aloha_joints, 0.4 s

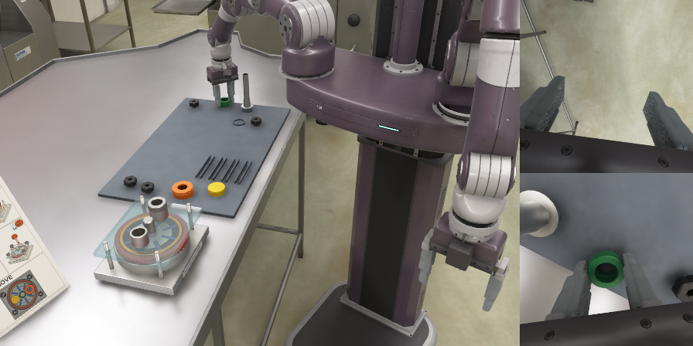R joints 115 79 15 42 0 44 0, -164 -664 841, 0 0 -100, 90 -44 0, 39. L joints 21 26 27 108 0 19 -21, 376 310 994, 0 0 -100, 0 100 0, 94. Torso joints 828. Base. Camera 1026 430 1630, -64 -52 -56, -61 79 -3
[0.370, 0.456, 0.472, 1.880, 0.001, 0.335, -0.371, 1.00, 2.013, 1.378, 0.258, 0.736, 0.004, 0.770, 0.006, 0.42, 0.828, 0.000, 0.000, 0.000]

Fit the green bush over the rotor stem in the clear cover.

[0.371, 0.457, 0.471, 1.879, 0.001, 0.336, -0.372, 1.00, 1.941, 1.070, 0.444, 1.031, 0.005, 0.592, -0.038, 0.32, 0.828, 0.000, 0.000, 0.000]
